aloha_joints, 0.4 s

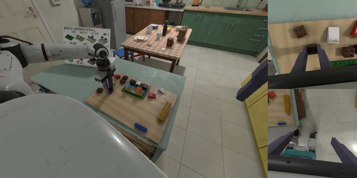R joints 138 25 -100 96 -46 97 -110, 363 -84 370, 0 0 -100, 0 -100 0, 128. L joints 80 85 -93 102 -94 77 -57, 380 480 30, 0 0 -100, 97 26 0, 31. Torso joints 371. Base. Head 41 45. Camera 131 53 512, 53 46 -71, 66 -75 0
[1.389, 1.487, -1.621, 1.787, -1.639, 1.349, -1.000, 0.24, 2.402, 0.444, -1.738, 1.675, -0.809, 1.700, -1.924, 1.00, 0.371, 0.000, 0.000, 0.000, 0.720, 0.792]

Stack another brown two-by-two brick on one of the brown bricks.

[1.431, 1.460, -1.572, 1.772, -1.617, 1.438, -0.997, 0.16, 2.401, 0.444, -1.738, 1.675, -0.810, 1.700, -1.925, 1.00, 0.371, 0.000, 0.000, 0.000, 0.719, 0.792]
